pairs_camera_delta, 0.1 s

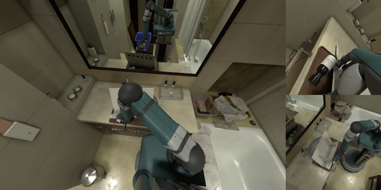R -186 229 899, 11 42 90, -92 -31 26, 45, tips 15 6 124, 15 88 125, 6 44 74. Base. Head 8 55. Camera 1755, 0 -57 -82

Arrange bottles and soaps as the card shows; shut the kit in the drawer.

position x=-4 y=-5 z=-10 rotation rx=+0.0 ry=-0.1 rz=-0.4 grip=+1 thumb thumb_x=+0 thumb_y=+0 thumb_z=+0 index index_x=+0 index_y=+0 index_z=+0 middle middle_x=+0 middle_y=-1 middle_z=-1 | base forward=+0 left=+0 turn_left=+0.0 | head pan=+0.0 tilt=-0.1
